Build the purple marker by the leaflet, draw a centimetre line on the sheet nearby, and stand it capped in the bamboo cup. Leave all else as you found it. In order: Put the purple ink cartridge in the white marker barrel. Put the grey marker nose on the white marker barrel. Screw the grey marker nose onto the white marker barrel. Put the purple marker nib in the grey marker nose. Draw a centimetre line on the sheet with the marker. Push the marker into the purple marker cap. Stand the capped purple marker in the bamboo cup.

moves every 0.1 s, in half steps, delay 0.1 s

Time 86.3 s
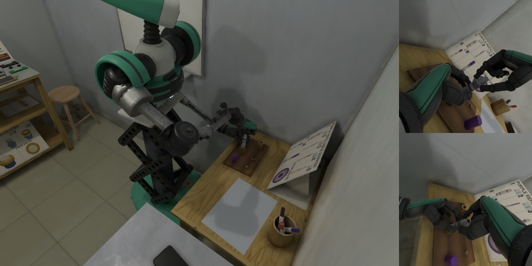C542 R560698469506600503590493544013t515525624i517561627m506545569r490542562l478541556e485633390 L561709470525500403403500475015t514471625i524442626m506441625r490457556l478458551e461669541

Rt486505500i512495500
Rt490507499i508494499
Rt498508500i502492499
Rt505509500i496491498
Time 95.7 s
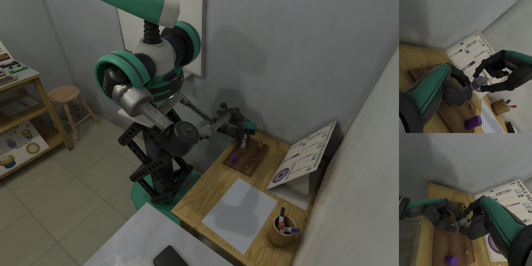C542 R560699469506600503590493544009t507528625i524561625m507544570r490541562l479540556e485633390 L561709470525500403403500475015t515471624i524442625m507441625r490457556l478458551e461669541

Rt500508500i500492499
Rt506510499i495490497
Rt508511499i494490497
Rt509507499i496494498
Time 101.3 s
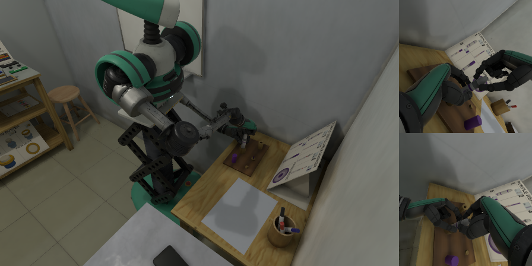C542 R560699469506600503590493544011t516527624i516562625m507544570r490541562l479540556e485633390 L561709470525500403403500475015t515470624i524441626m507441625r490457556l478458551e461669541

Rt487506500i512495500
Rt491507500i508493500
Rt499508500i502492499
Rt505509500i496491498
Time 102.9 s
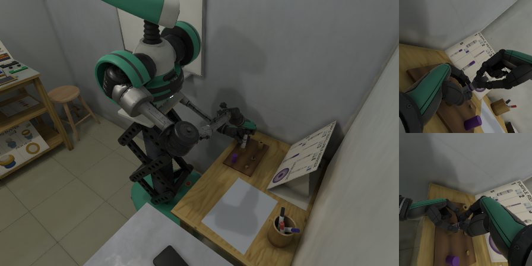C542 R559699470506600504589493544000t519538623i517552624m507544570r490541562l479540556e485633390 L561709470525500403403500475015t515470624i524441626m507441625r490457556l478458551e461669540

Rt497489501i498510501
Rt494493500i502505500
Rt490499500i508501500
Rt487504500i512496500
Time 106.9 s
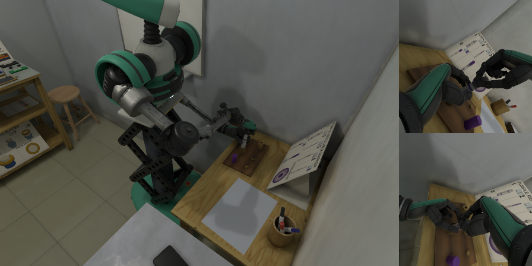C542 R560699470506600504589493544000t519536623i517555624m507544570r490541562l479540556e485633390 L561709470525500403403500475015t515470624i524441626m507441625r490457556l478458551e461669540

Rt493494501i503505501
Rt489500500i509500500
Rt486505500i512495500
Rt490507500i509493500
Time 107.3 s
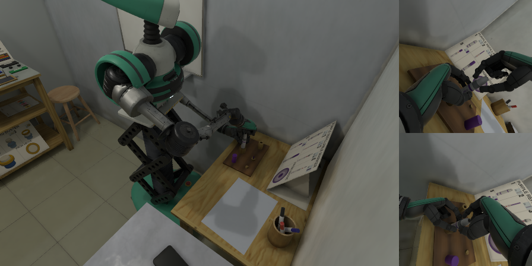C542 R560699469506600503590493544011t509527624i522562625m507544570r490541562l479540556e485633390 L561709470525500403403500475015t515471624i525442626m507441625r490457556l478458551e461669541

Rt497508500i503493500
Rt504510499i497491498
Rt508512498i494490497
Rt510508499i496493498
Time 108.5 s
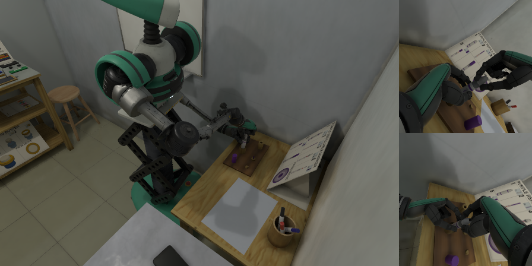C542 R559699470506600504589493544002t512532625i519555625m507544570r490541562l479540556e485633390 L561709470525500403403500475014t515470624i525441627m507440626r490457556l478458551e461669540

Rt502498500i498505501
Rt499493500i498508501
Rt499491500i499509501
Rt496494500i502506500
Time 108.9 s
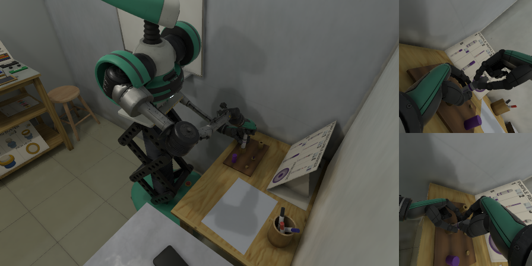C542 R560699470506600504589493544006t517531624i516559625m507544570r490541562l479540556e485633390 L561709470525500403403500475014t515470624i525441626m507440625r490457556l478458551e461669540

R500502500t491499500i507502500
Rt487504500i511497500 Lt503484495i497511495
Rt488506500i511494500
Rt494508500i506493500
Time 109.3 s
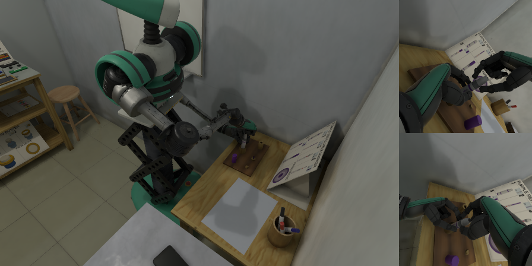C542 R560699469506600503590493544009t506528624i525561625m507544570r490541562l479540556e485634390 L561709470525500403403500475014t515470624i524441626m507441625r490457556l478458551e461669541

Rt502509500i499492499
Rt507511499i494490498
Rt508511498i494490497
Rt509507499i496494498
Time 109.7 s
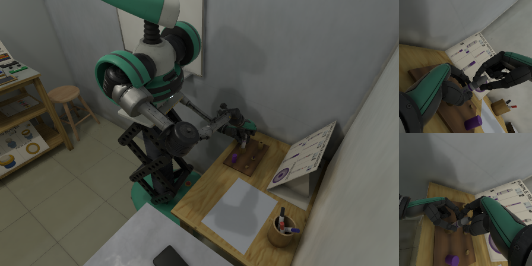C542 R560699469506600503590493544000t503534625i526553625m507544570r490541562l479540556e485634390 L561709470525500403403500475014t515470624i524441626m507441625r490457556l478458551e461669541

hold
Rt510507499i496495498
Rt511508498i496495497
Ri495495497
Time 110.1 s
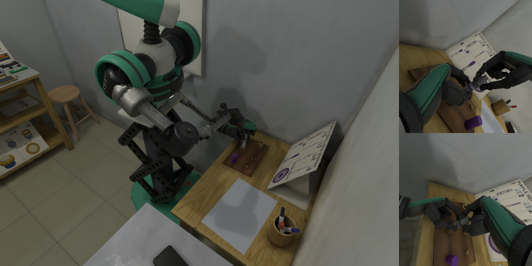C542 R560699469506600503589493544001t505533625i523554625m507544570r490541562l479540556e485633390 L561709470525500403403500475014t515470624i524441626m507441625r490457556l478458551e461669541

Rt511509497i496494497
Rt511509497i496494497
Rt512510497
Ri499494498
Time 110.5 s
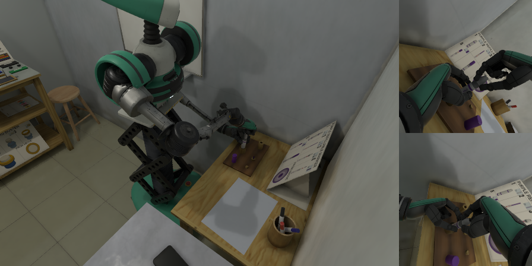C542 R559699470506600504589493544002t512532624i517555624m507544570r490541562l479540556e485633390 L561709470525500403403500475014t515470624i524441626m507440625r490457556l478458551e461669540

Rt502496500i498506501
Rt499490501i499509501
Rt497491501
Rt493495501i505504501
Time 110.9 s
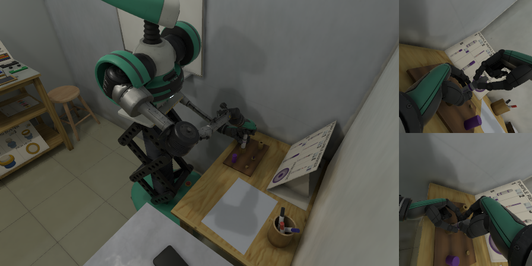C542 R560699469506600503589493544008t517529624i516560625m507544570r490541562l479540556e485634390 L561709470525500403403500475014t515470624i524441626m507441625r490457556l478458551e461669540

Rt488501500i510499500
Rt487506500i512495500
Rt491507500i508493500
Rt498508500i501492499
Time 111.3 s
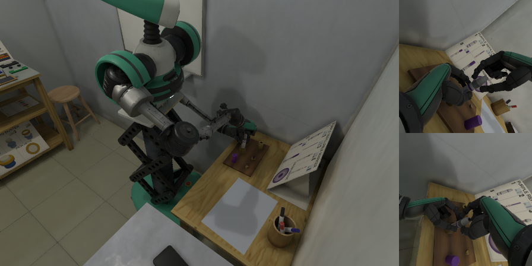C542 R560699469506600503590493544007t504530624i527559625m507544570r490541562l479540556e485634390 L561709470525500403403500475014t515470624i524441626m507441625r490457556l478458551e461669541

Rt505510499i496491498
Rt508511499i494490497
Rt510507499i496494498
Ri496494498
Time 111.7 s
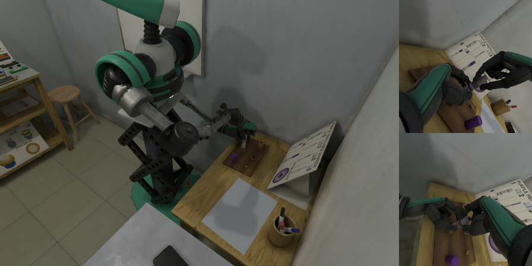C542 R560699469506600503590493544000t503534625i525553625m507544570r490541562l479540556e485634390 L561709470525500403403500475014t515470624i524441626m507441625r490457556l478458551e461669541

Ri496495498
Rt509508498i496495497
Rt510508498i496495497
Rt511508497i496495497
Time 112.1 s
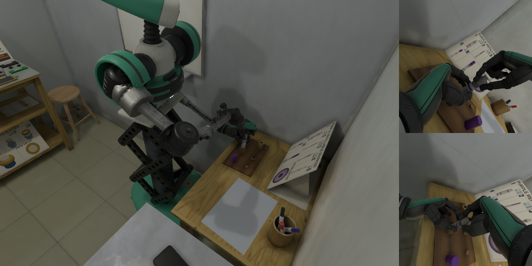C542 R560699469506600503589493544001t506533624i522554625m507544570r490541562l479540556e485633390 L561709470525500403403500475014t515470624i524441626m507441625r490457556l478458551e461669541

Rt511509497i496494497
Rt511509498
Rt508509498
Rt501497500i498505501
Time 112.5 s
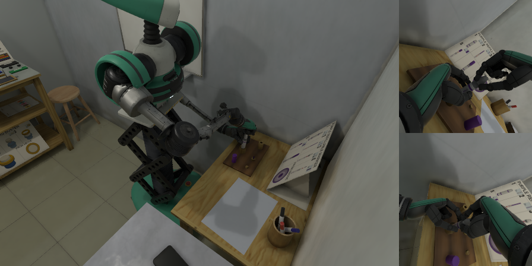C542 R559699470506600504589493544000t516534624i517554624m507544570r490541562l479540556e485634390 L561709470525500403403500475014t515470624i524441626m507440625r490457556l478458551e461669540

Rt499492500i498509501
Rt498491501i499509501
Rt495495501i503505501
Rt490500500i508500500
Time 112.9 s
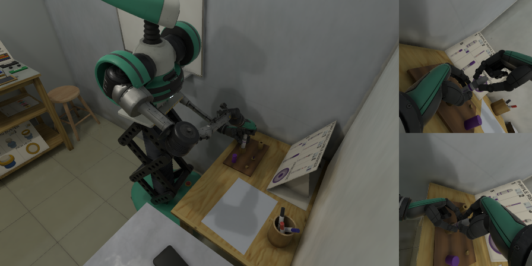C542 R560699469506600503590493544011t516527624i516562625m507544570r490541562l479540556e485634390 L561709470525500403403500475014t515470624i524441626m507441625r490457556l478458551e461669541

Rt487505500i511496500
Rt489506500i510494500
Rt496507500i504493500
Rt503509499i498491498
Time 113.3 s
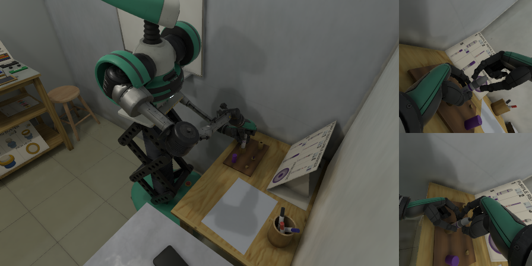C542 R560699469506600503590493544005t502531624i528558625m507544570r490541562l479540556e485634390 L561709470525500403403500475014t515470624i524441626m507441625r490457556l478458551e461669541

Rt508511499i494490497
Rt510508500
Lt501484496m499508497
Rt509507499i497494498
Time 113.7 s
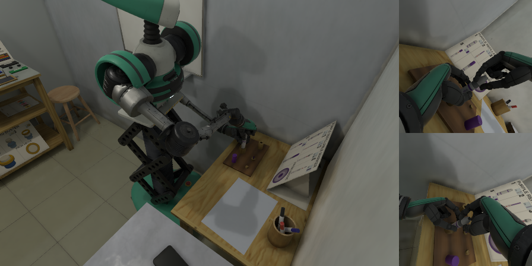C542 R560699469506600503589493544000t504534625i525553625m507544570r490541562l479540556e485634390 L561709470525500403403500475014t515470624i524441626m507441625r490457556l478458551e461669541

Ri497495498
hold
Rt509508499
Rt509508498
Rt509508498i497495497
Rt509508498
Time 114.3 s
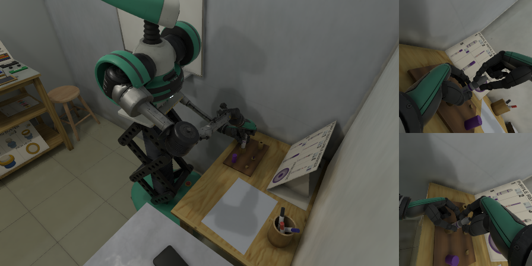C542 R560699469506600503589493544001t506533624i524554625m507544570r490541562l479540556e485633390 L561709470525500403403500475014t515470624i524441626m507440626r490457556l478458551e461669541

Rt502500500i500502500
Rt500498500i502504500
Rt499497500i503505500
Ri503503500
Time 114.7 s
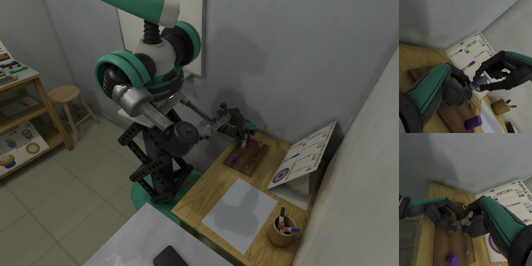C542 R560699469506600503589493544005t505531624i524557625m507544570r490541562l479540556e485633390 L561709470525500403403500475015t515470624i524441626m507440626r490457556l478458551e461669541

Rt497501500i503501501
Rt497503500i504498500
Rt496504500i503497500
Rt499505500i501496500
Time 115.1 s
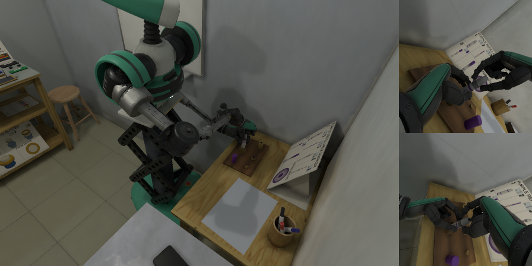C542 R560699469506600503590493544006t502531624i528558625m507544570r490541562l479540556e485634390 L561709470525500403403500475015t515470624i524441625m507441626r490457556l478458551e461669541

Rt504507500i498494499
Rt508509499i495491498
Rt509510498i494490497
Rt510507499i496494498
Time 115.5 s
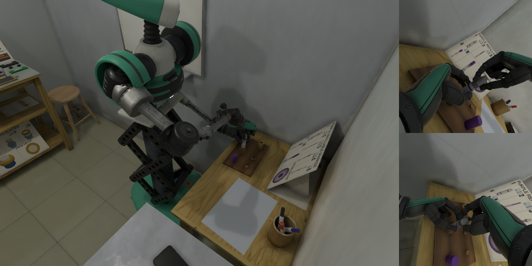C542 R560699469506600503590493544000t503535624i527553625m507544570r490541562l479540556e485634390 L561709470525500403403500475015t515470624i524441626m507441626r490457556l478458551e461669541

hold
hold
hold
Ri497495498
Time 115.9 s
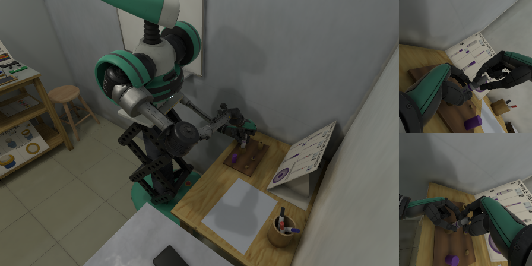C542 R560699469506600503589493544000t504534624i525552625m507544570r490541562l479540556e485633390 L561709470525500403403500475014t515470624i524441626m507441626r490457556l478458551e461669541

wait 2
Ri498495498
hold
Rt506508499i499495498
Rt502502499i502500499
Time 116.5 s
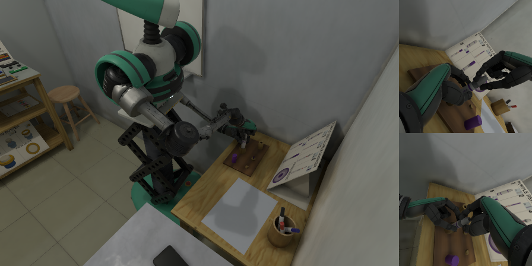C542 R560699469506600503589493544000t504533624i524553625m507544570r490541562l479540556e485633390 L561709470525500403403500475014t515470624i524441626m507441626r490457556l478458551e461669541

Rt499498500i504504500
Rt500497500i503505500
Rt503496500i498507500
Rt508495500i493506500
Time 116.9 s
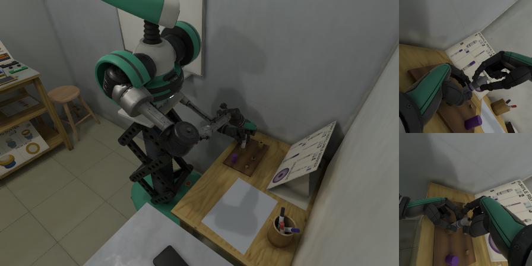C542 R560699469506600503590493544006t503530624i527558625m507544570r490541562l479540556e485634390 L561709470525500403403500475014t515470625i524441625m507441626r490457556l478458551e461669541

Rt511496500i490505500
Rt499500500i501500500
Rt501501500i499501500m500500502r500500501
R500500500t504501500i495503500m499499505r500500502l500499503
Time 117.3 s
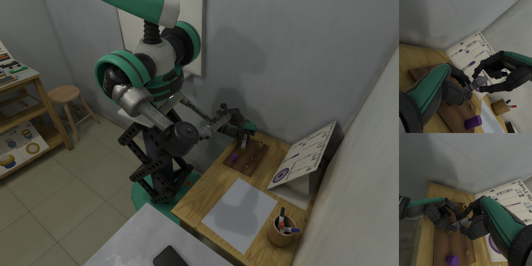C542 R560699469506600503590493544011t508527624i522562625m507544570r490541563l479540556e485634390 L561709470525500403403500475015t515470625i524441625m507441626r490457556l478458551e461669541

Rt506501500
Rt505507500i496500500r500499503l500499503
Rt502506500i499498501
Rt501501500i500497501
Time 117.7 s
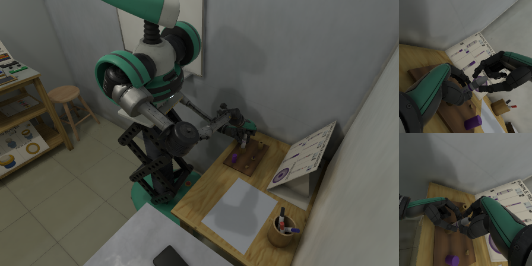C542 R560699469506600503590493544009t514530625i515564625m506543574r491540566l479539559e485634390 L561709470525500403403500475014t515470625i524441626m507441626r490457556l478458551e461669541

Ri500495500
Ri501493500
Rt501503499i500497499
Rt502509498i501495498m500500499r500500499l500500499
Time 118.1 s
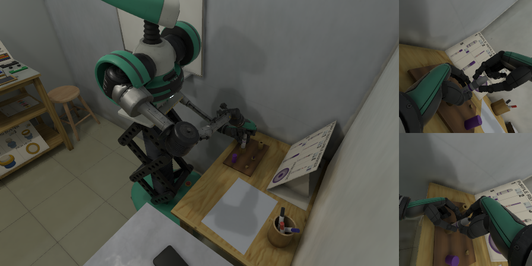C542 R560699469506600503590493544009t514528625i516560626m506543575r491540566l479539560e485634390 L561709470525500403403500475015t515470625i524441625m507441626r490457556l478458551e461669541

Rt502513497i501492497m500500497r500500497l501500497
hold
Rm500500497r500500497l501501497
Rt501508498i501494498m500500497r500500497l501500497
Rm500500497
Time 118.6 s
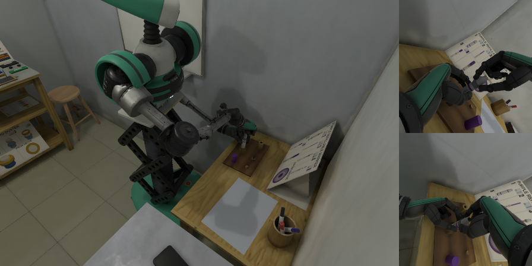C542 R560699469506600503589493544006t514530624i516560625m506544571r491540562l479539556e485634390 L561709470525500403403500475014t515470625i524441625m507441626r490457556l478458551e461669541

Rm500500497r499500497l500500498
hold
Rt501509498m500500497r499501499l500501499
Lt503484495i498510497m499509496
hold
Rr500502499l500501500
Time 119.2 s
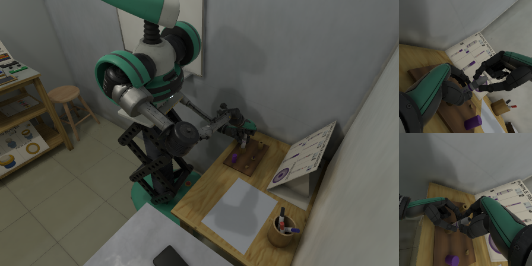C542 R560699469506600503590493544007t514530624i516560625m506544566r490540559l479540553e485634390 L561709470525500403403500475014t515470624i524441626m506441626r490457556l478458551e461669541

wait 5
Rt501506498i501494498m500500501r500500501l500500501
Rt500497500i500503500m500500502r500500502l500500502
Rt499495500i501505500m500500503r500499503
Rt495497500i505504500m500500503l501499502
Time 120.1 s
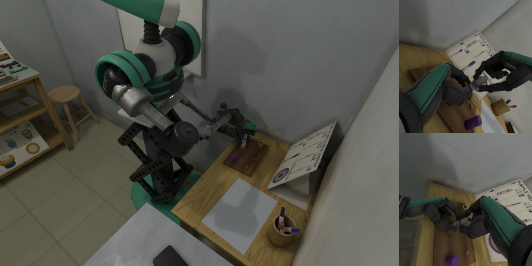C542 R560699469506600503590493544010t514528624i516562625m506544568r490542561l478541555e485634390 L561709470525500403403500475015t515470624i524441626m506441626r490457556l478458551e461669541

Rt490501500i510499500m500500503r500500502
Rt487506500i511495500l500500502
Rt491508500i509493500m500500502r500500502
Rt497508500i502493500
